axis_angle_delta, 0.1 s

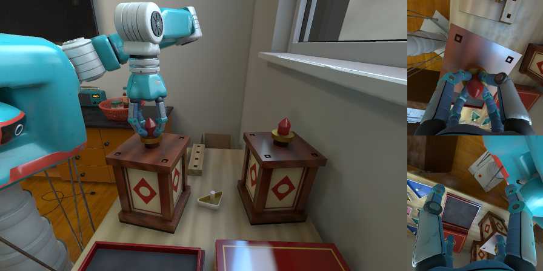R 245 -66 343, 0 0 -100, -9 100 0, 126, tips 0 -73 123, 72 0 123, 0 72 123, -72 0 123. L 331 237 244, 0 0 -100, 9 100 0, 23, tips 0 17 124, 18 0 124, 0 -19 123, -18 0 124. Base. Camera 646 -58 427, -45 78 -43, 86 51 2

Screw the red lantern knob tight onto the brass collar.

left position: -0.1 0.0 -0.1; rotation: 0.00 0.01 -1.00 4.6; gripper: 0.8; thumb: 0.0 -0.5 -0.3; index: -0.8 0.0 -0.4; middle: 0.0 0.7 -0.3; ring: 0.8 0.0 -0.4
base: 0.0 0.0 0.0
